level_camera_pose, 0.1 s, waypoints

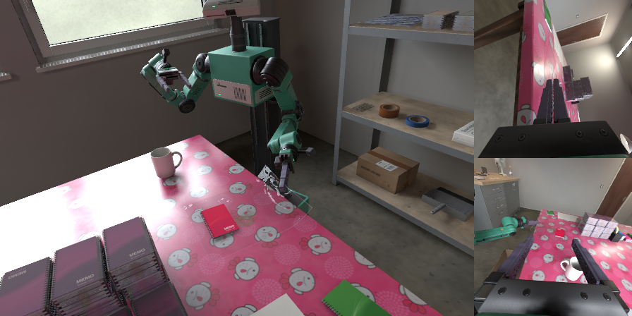R -270 346 1153, 47 25 -85, -85 -11 -51, 80. L 85 590 774, -26 19 -94, -22 -97 -14, 2. Camera 1393, -6 51 86, 99 11 0
R433586538547525415415489449080 L521647444474519406478403486002

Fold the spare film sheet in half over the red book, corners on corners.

L509636438486545412443423470000
